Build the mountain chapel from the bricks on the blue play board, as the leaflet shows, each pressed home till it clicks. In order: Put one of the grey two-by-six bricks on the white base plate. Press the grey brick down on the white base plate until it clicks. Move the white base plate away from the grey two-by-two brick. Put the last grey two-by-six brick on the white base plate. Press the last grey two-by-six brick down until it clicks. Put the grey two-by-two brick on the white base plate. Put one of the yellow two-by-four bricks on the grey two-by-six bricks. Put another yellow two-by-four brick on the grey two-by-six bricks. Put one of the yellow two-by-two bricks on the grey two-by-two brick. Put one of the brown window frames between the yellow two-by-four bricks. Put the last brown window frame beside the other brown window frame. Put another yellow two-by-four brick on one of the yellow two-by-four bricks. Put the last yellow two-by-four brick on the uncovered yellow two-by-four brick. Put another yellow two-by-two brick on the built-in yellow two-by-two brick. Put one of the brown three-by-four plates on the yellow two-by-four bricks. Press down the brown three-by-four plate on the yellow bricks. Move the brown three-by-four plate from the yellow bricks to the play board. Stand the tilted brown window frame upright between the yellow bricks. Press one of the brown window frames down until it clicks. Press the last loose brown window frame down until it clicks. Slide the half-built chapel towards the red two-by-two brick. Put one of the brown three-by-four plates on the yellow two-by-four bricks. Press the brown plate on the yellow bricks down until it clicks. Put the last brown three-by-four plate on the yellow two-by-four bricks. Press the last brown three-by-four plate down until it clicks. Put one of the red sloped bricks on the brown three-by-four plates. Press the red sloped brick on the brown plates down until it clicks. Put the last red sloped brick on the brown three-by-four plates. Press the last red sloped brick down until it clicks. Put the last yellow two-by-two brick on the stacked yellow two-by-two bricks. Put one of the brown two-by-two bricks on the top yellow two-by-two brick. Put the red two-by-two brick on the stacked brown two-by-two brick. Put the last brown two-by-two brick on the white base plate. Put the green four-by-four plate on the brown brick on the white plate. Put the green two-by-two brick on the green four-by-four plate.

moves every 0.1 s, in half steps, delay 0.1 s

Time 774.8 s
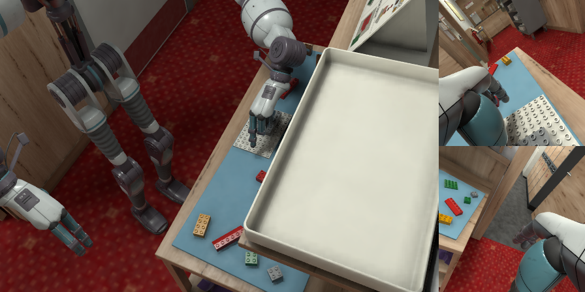C552 R380709363500600500578500438119t521486652i530630654m506630655e248659400 L503753461494599488548513587074t521506652i521379655m508446593e485697593

L500530504
L500514504e483510516
L499498503
L500486500
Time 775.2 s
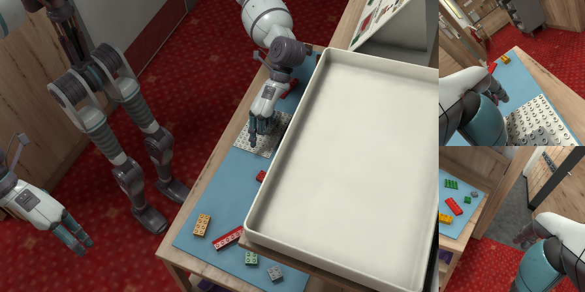C552 R381709363500600500578500438119t521486652i530630654m506630655e248659400 L503752462494599489548512587072t520504653i521379655m508446593e486696594

L498480501t501500500
L498482501t500501500
Lt500502500
hold
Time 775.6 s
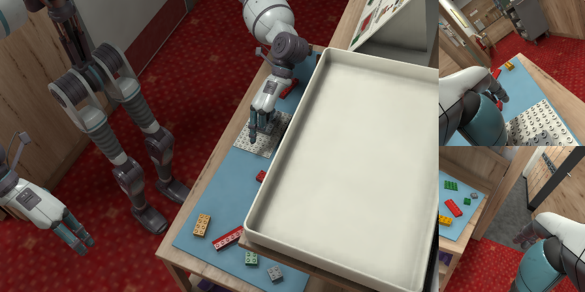C552 R382708363500600500578500438119t521486652i530630654m506630655e248659400 L503749462491598483548519586071t521504654i521379655m508446593e485696596

L500502500
hold
L501502497500498500500i500502500
L500500478502494499500t500496500i500506500
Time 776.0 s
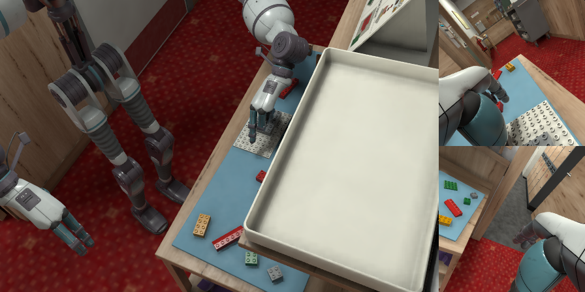C552 R382708363500600500578500438119t521486652i530630654m506630655e248659400 L503749462491598482548520586073t521506654i521379655m508446593e485696596

L498496455502490499500t500493500i500509500
L501494430504484498500t500490500i500510500
L503496410503480497500t500491499i500510500
L502494397503476497500t500491499i500510500
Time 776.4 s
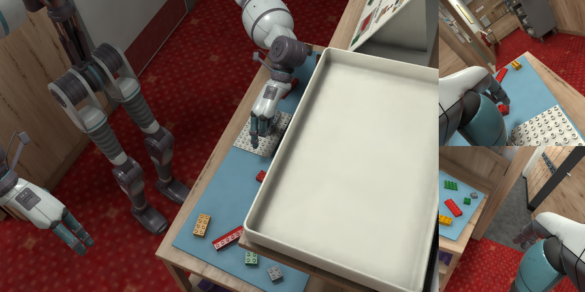C552 R381708363500600500578500438119t521486652i530630654m506630655e248659400 L504748453492598483541518589061t521499654i521388655m508446593e486698589

L500496392503474497500t500491500i500510500
L503494388502472495500t500490500i500511500
L501496389502474495500t500489500i500511500
L501498389502474495500t500490500i500505500
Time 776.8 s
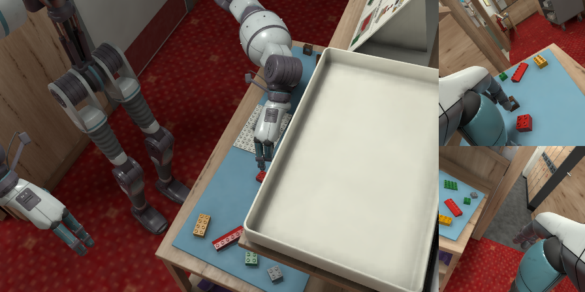C552 R381708363500600500578500438119t521486652i530630654m506630655e248659400 L504747430497599485525515596043t521487653i521401655m508446593e486703570

L500500387501472493500t500497500i500501500
L500500387500472494500t500494500i501509499m500500499
L500500387500472494500t500501500i500502500m500500501
L499502390500472494500t500498500i500501500m500500501
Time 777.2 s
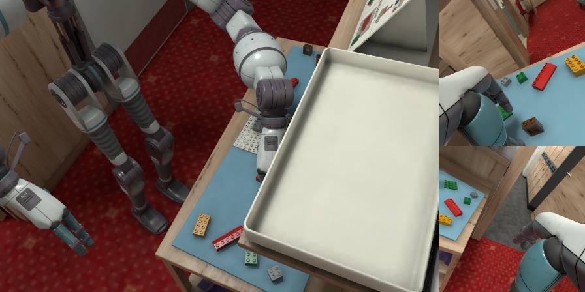C552 R381708363500600500578500438119t521486652i530630654m506630655e248659400 L505746403503599487503513599029t521477653i522411654m508446592e482707543

L498504388499472492500t500495499i500503499m500499500
L498506388499472492500t501484497i502515497m500500496
L496506389499472492500t500499500i500499500m500500499
L498508392499472492500m500500501
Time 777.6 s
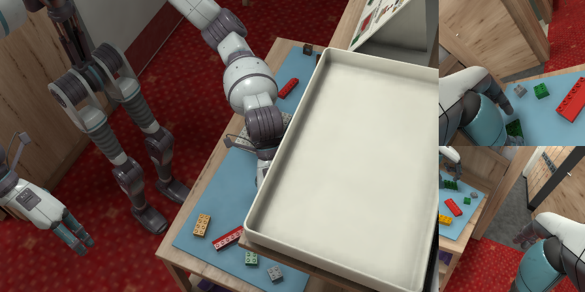C552 R381708363500600500578500438119t521486652i530630654m506630655e248659400 L505747382508599488486513598021t522472652i523415653m509445592e477708525

L498512399499472492500
L499516420497476493500
L498520444497482493500
L499514472498490494500
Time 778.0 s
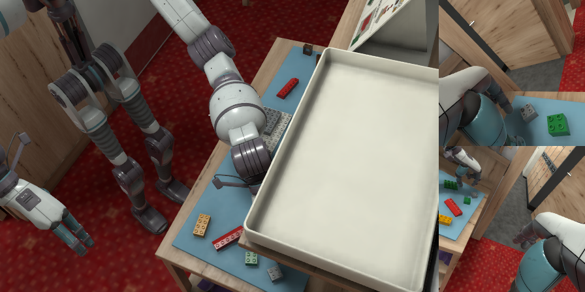C552 R381708363500600500578500438119t521486652i530630654m506630655e248659400 L505750361513599490468514594027t521475653i522410654m509445593e467705503

L499504492
hold
hold
hold
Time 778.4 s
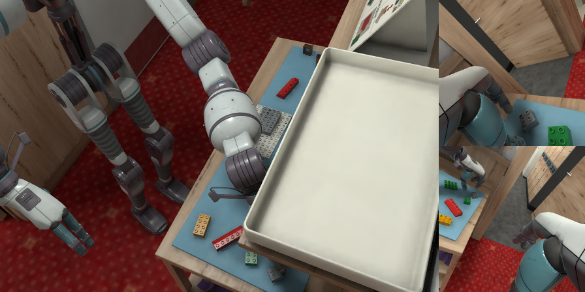C552 R381708363500600500578500438119t521486652i530630654m506630655e248659400 L505751358516598490464515592027t521475653i522409654m509445593e464705499

hold
L499510492502500504500
L497520482505500507500
L494520470507500510500e506466458
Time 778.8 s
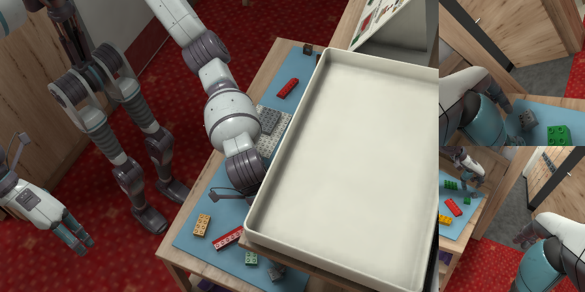C552 R381708363500600500578500438119t521486652i530630654m506630655e248659400 L505753356514599490464514592027t521475653i522409654m509445593e464703496

L495516463507500512500e517450452
L501518471509498516500e519446453
L502526484509498516500e516452461
L502526495505500511500e512470477
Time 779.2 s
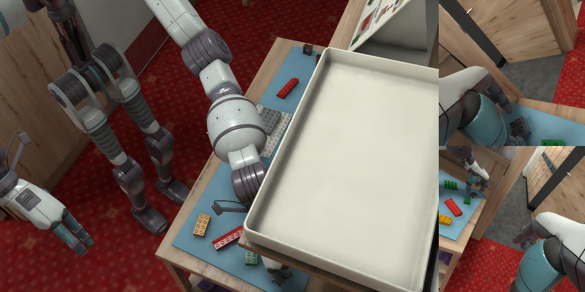C552 R381708363500600500578500438119t521486652i530630654m506630655e248659400 L504757350504600497462505593027t521475653i522409654m509445593e467693486

L504516500e508486492
L501510502e504496498
L501504502500500500500
hold
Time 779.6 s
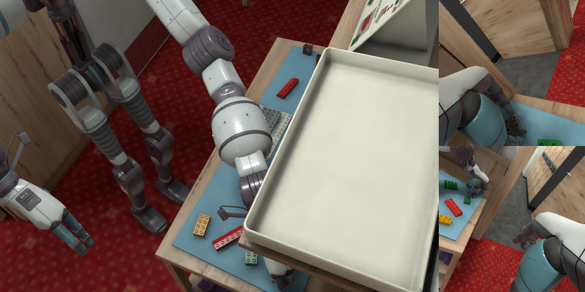C552 R381708363500600500578500438119t521486652i530630654m506630655e248659400 L504760350501600498462502593027t521475653i522409654m509445593e468691485

L500500500
Lt500497500
Lt500494500i500504500
hold
Lt500495500
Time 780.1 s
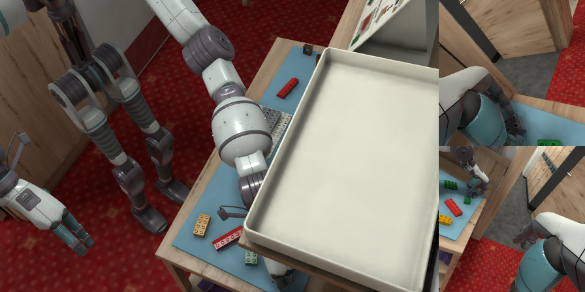C552 R381708363500600500578500438119t521486652i530630654m506630655e248659400 L504760350501600498463502593023t521471653i522411654m509445593e468691485

Lt500496500i500504500
Lt500497500
Lt500497500i500504500
Lt500496500i501504500
